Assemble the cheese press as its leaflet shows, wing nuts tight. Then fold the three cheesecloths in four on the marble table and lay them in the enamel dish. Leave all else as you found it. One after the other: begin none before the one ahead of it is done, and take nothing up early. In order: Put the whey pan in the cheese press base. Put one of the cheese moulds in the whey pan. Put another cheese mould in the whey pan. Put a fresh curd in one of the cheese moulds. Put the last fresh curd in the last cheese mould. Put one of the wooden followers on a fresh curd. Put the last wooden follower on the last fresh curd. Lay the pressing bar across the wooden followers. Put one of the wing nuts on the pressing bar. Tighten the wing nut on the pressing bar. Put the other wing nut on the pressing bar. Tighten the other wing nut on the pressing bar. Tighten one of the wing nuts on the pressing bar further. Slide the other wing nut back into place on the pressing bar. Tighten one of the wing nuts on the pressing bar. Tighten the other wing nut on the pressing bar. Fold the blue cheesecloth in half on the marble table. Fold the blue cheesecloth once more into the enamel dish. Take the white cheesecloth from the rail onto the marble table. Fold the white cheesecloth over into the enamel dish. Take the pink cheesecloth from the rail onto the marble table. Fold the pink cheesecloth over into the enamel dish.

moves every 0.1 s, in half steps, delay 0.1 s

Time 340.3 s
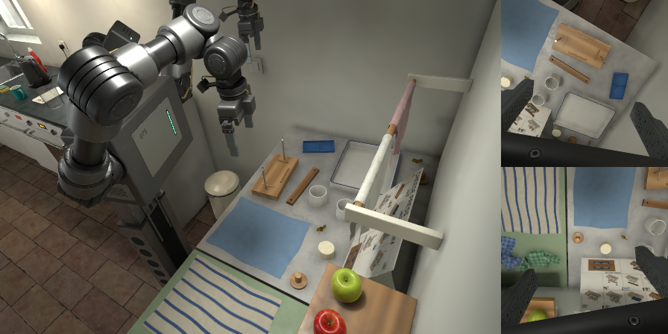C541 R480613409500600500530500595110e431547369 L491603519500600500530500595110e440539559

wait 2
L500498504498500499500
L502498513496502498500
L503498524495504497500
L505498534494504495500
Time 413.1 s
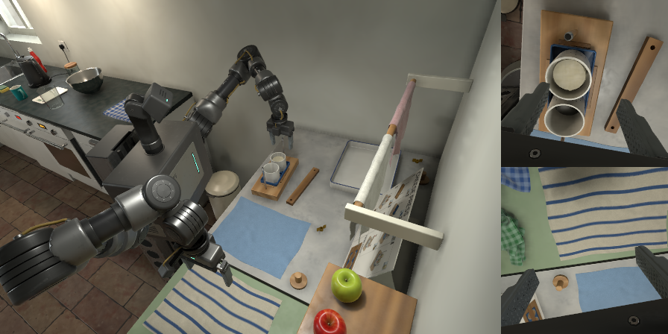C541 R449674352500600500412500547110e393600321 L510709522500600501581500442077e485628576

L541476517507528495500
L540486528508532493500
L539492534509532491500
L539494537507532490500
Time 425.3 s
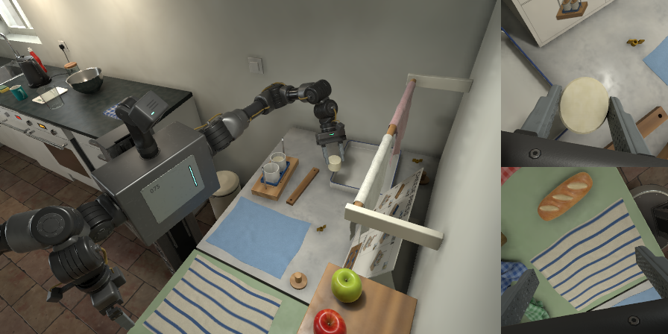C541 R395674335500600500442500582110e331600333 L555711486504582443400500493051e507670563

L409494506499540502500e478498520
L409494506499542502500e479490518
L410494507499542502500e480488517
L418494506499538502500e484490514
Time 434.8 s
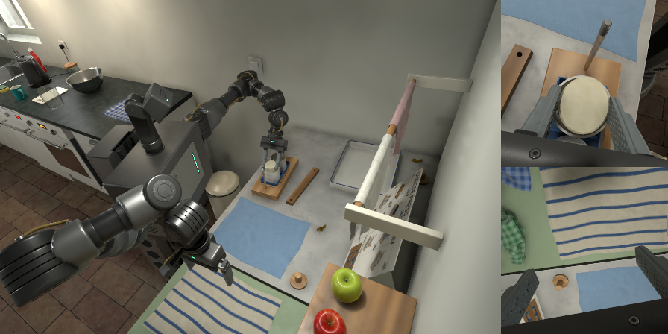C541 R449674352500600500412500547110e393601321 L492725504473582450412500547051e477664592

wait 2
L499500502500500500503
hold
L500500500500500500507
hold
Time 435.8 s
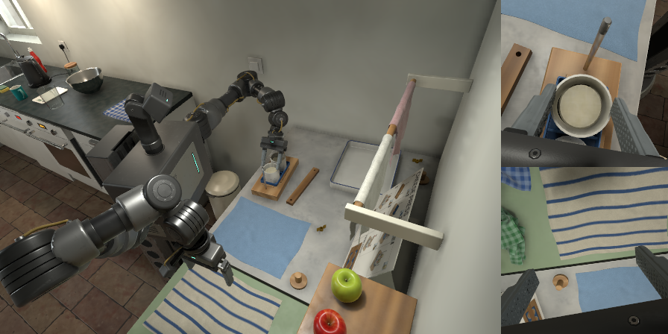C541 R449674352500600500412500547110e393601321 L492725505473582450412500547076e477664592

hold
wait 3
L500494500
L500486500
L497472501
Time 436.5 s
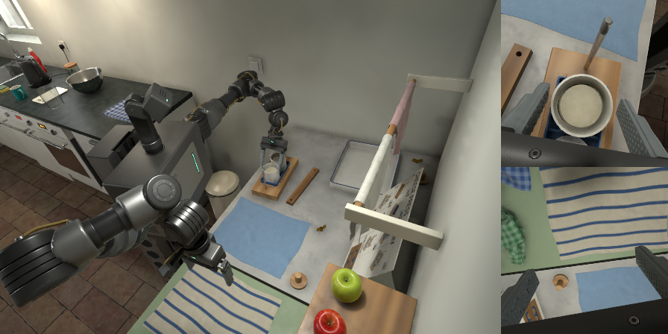C541 R449674352500600500412500547110e393601321 L492725505473582450412500547076e477664592

L497460501
L500454500
L500458500
L501466498
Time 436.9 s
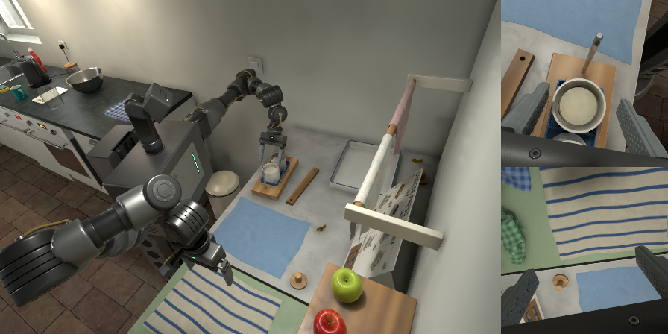C541 R449674352501600500412500547110e393601321 L492718505473582450412500547076e476662592

L500478500
L500488500
hold
hold
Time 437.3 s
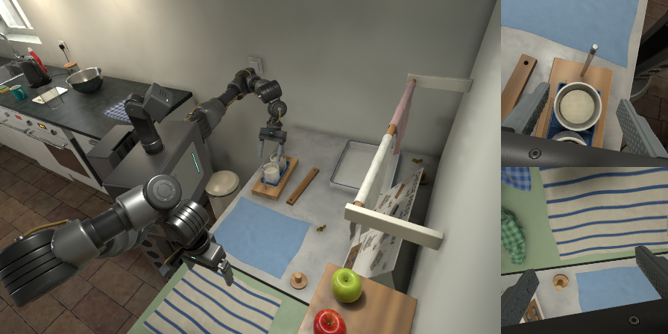C541 R449674352500600500412500547110e393601321 L492713505473582450412500547076e476660592

hold
L507500495e505490494
L519500490
L538500479501500498500
L554502470
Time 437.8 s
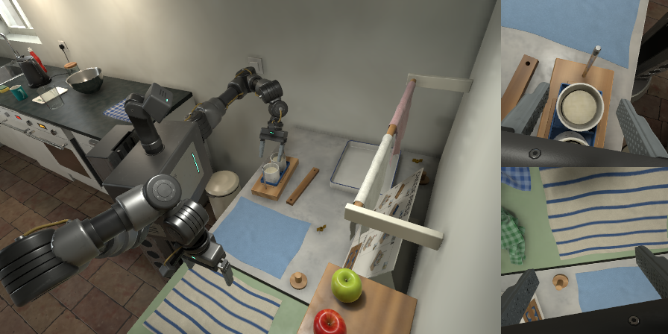C541 R449674352501600500412500547110e393601321 L494713503473582450412500547076e479659590

L566502460504500497500
L570502453
L558502442504500497500
L541504431504500497497
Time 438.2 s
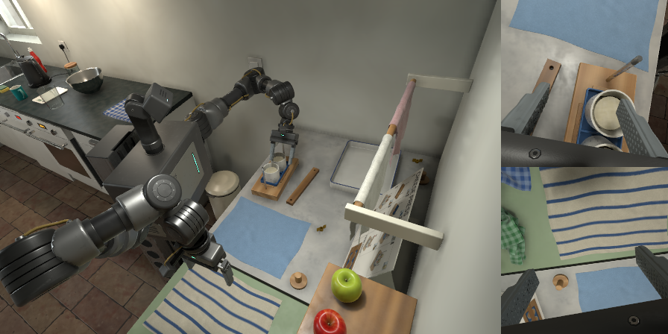C541 R449674352501600500412500547110e393601321 L506713497473583451412500548076e488658582

L522506419505500496500
L508508412505500496495
L499508407504498497500
L497510408504498497500e545496422
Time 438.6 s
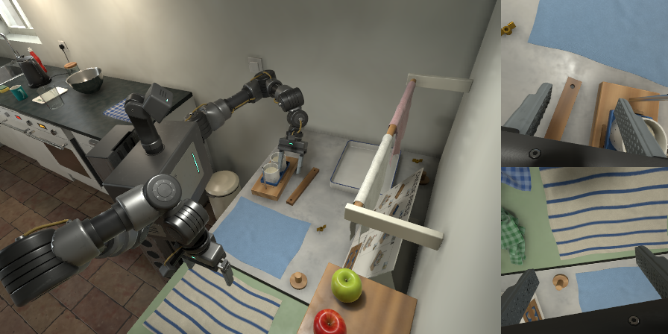C541 R449674352501600500412500547110e393601321 L511714481475585454412500548071e500657569

L497510408504500497500e544492421
L496508405504500497496
L496508405504500497500
L496510405504500497500
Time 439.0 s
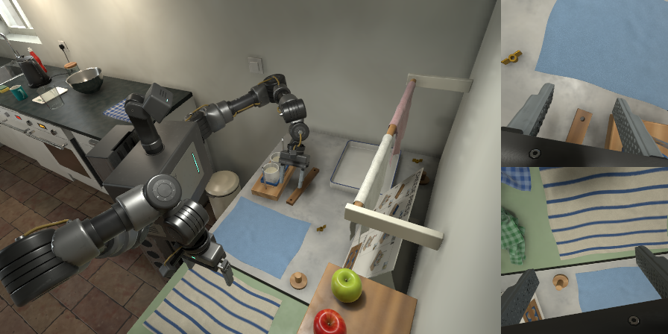C541 R449674352500600500412500547110e393601321 L510717460476587456412500547067e511656548

L498508406504500497500
L497508408504500497497
L497508408505500496500
L495510407
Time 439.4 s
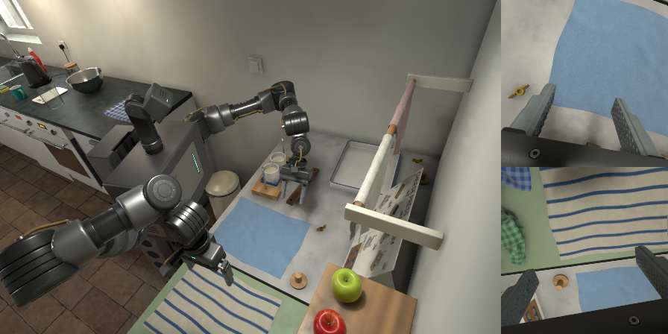C541 R449674352500600500412500547110e393601321 L510719441477588459412499548064e516655528

L498508406504498497500
L497510408504498497496
L498508406505500496500
L495510407
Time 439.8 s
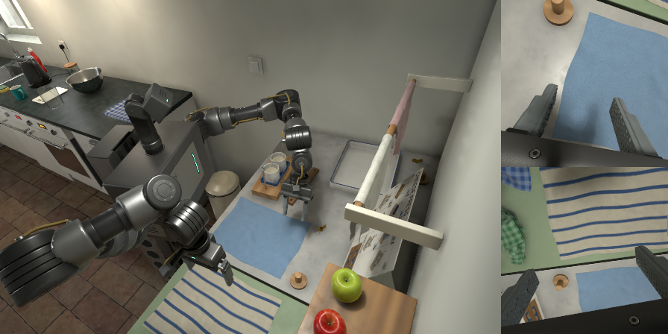C541 R449674352500600500412500547110e393601321 L509720422479590462412499547060e517655507

L498508406504500497500
L498510406504500497496
L497508408505500496500
L496510412
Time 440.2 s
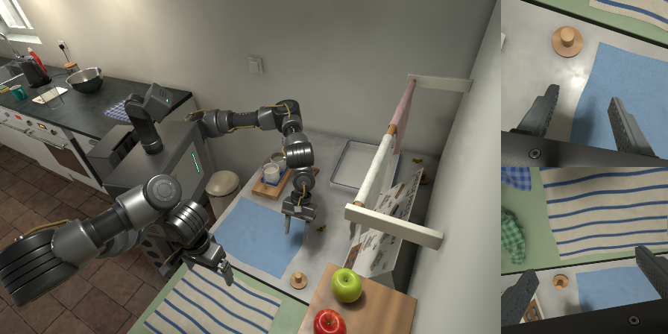C541 R449674352500600500412500547110e393601321 L509722406480591465412499548056e514654491

L496516421502500496500
L498524436
L498530456501498498500
L499532472
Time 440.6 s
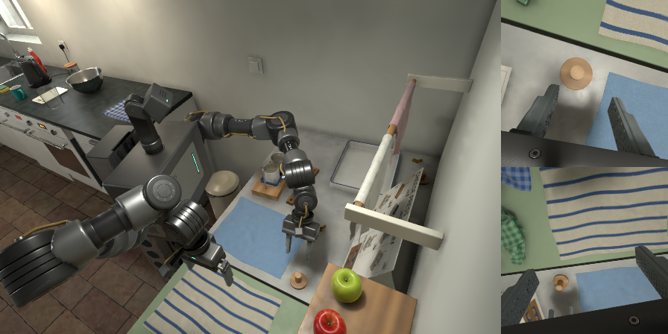C541 R449674352501600500412500547110e393601321 L508726388481592467412500548056e507655471

L499528486
L500520496
hold
hold
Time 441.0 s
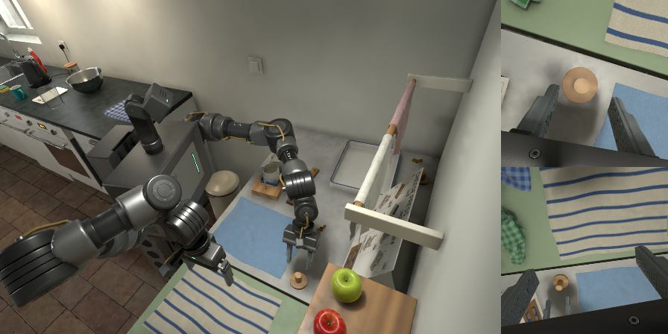C541 R449674352500600500412500547110e393601321 L508731386482592467412500547056e506658468

hold
hold
hold
L500506500
L499512497
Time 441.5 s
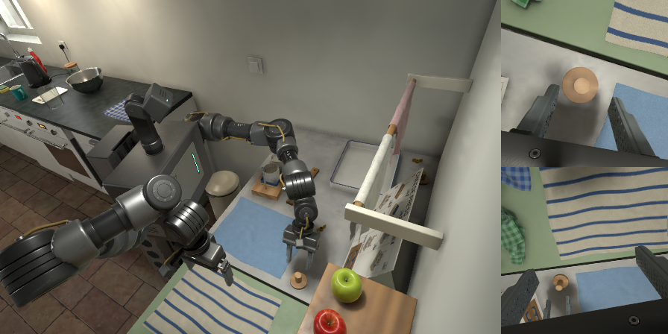C541 R449674352501600500412500547110e393601321 L508732386482592466412500547056e506658469

L498524495
L497532492
L497542489501502498500
L497546489
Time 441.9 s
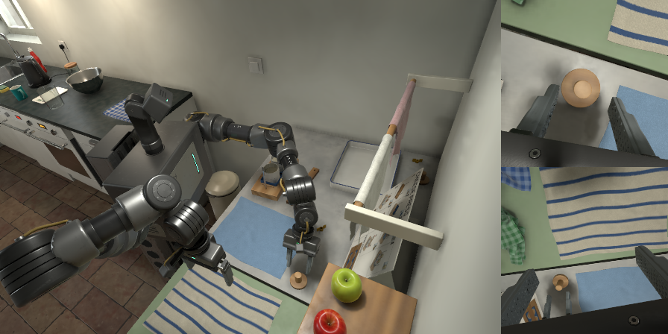C541 R449674352501600500412500547110e393601321 L507738384482593467412500547056e505662466

L497544489
L496538491
L499528493
L497518496
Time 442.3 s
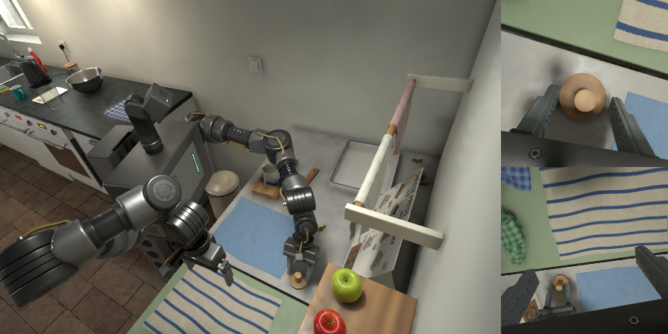C541 R449674352501600500412500547110e393601321 L506746382482593467412500548056e503667463

L498508499
L500502500
hold
hold
hold
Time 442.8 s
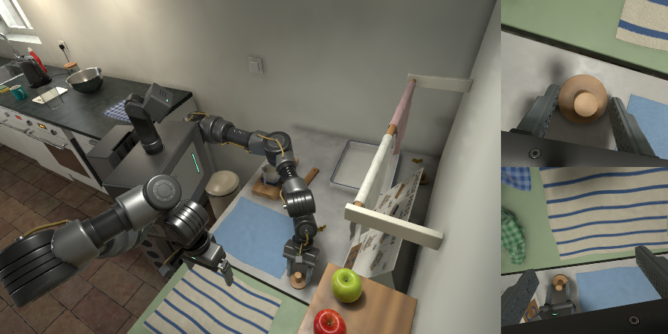C541 R449674352501600500412500547110e393601321 L506747382482593467412500548056e503668463

L500500500502500501489
hold
L500500500500500500500
hold
hold
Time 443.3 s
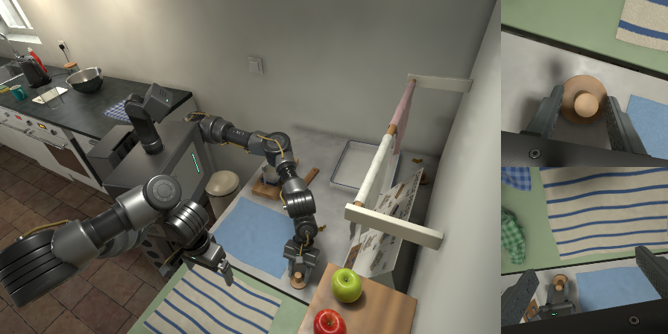C541 R449674352501600500412500547110e393601321 L506747382482593467412500548045e502668463

hold
L500498500500500500490
hold
hold
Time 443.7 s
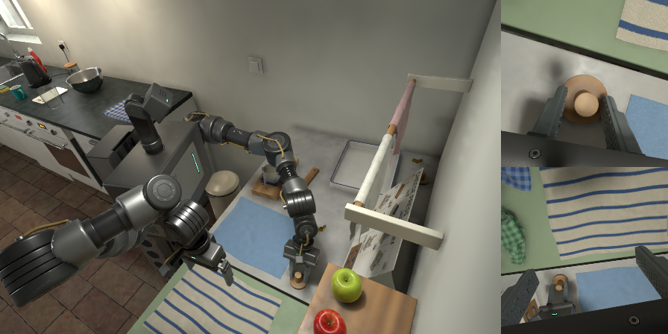C541 R449674352501600500412500547110e393601321 L507747382482593467412500548035e502667463

L499500502
L499500502500500500490
hold
L500500500
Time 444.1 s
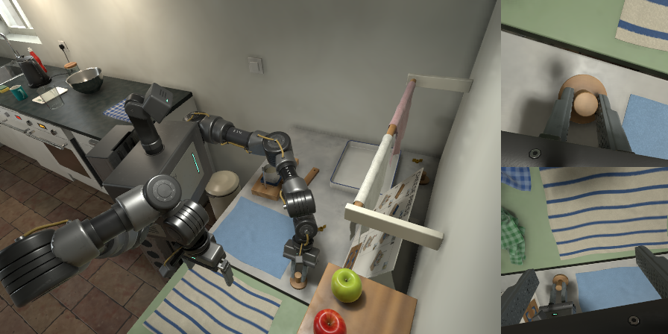C541 R449674352501600500412500547110e393601321 L506747382482593467412500548025e503667463

hold
L500500500500500500496
hold
L500500500500500500495
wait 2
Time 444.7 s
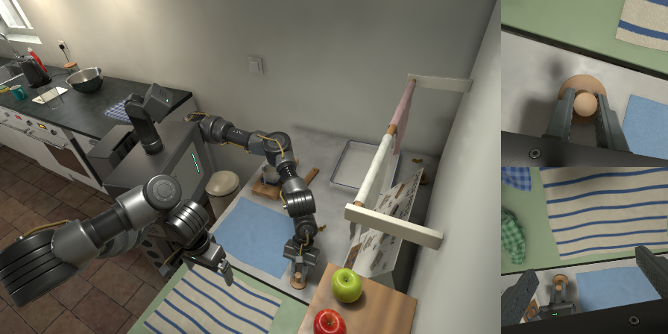C541 R449674352501600500412500547110e393601321 L506747382482593467412500548023e502667463

hold
L500492500
L499484502
L501466503
L502454505
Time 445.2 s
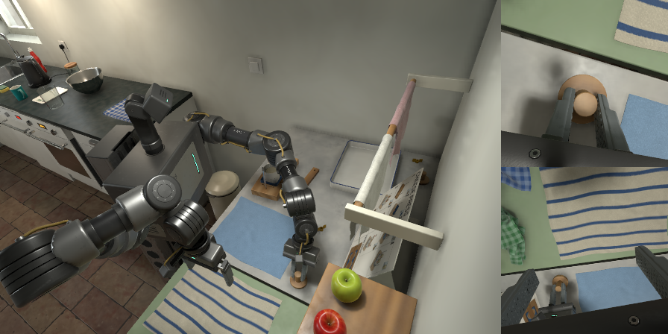C541 R449674352500600500412500547110e393601321 L506745382482593467412500548023e503667463

L502444513
L503444524500498500500
L507452542
L509462559
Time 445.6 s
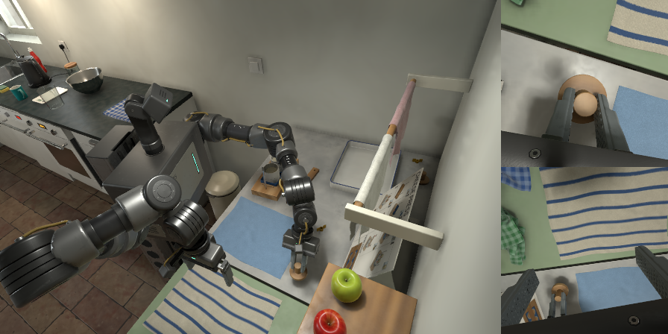C541 R449674352501600500412500547110e393601321 L507733387483593467412500547023e506659469

L512474576
L514480589
L514484593
L514486593
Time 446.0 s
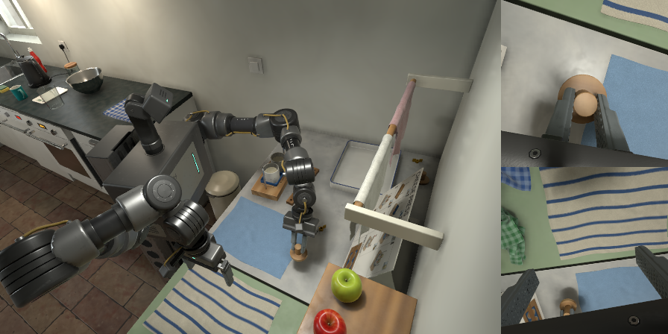C541 R449674352500600500412500547110e393601321 L510728403483593467412501547023e513656487

L513486595
L513486595
L513484595
L513484595
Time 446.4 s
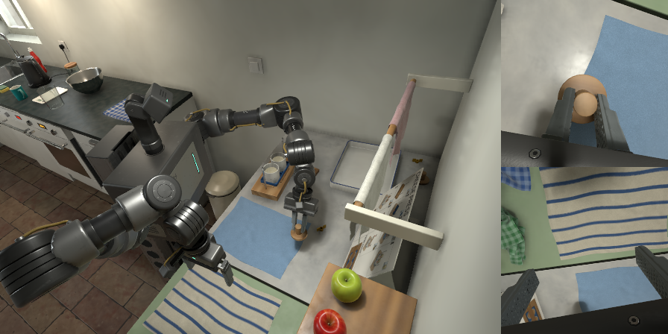C541 R449674352500600500412500547110e393601321 L513726422483593467412501547023e517655505

L515484596
L514486593
L515486592
L513486591
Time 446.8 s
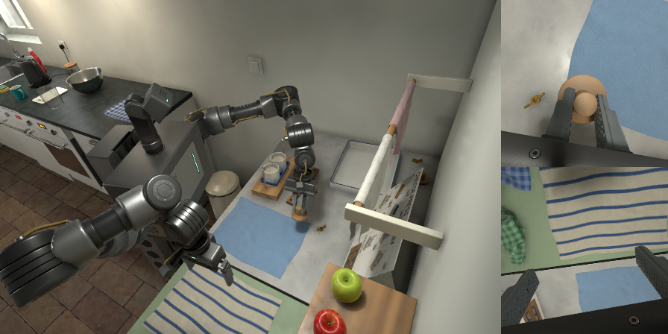C541 R449674352501600500412500547110e393601321 L516723441483593467412501547023e516653524

L514486593
L514486593
L514484593e477486583
L514484593e473486581
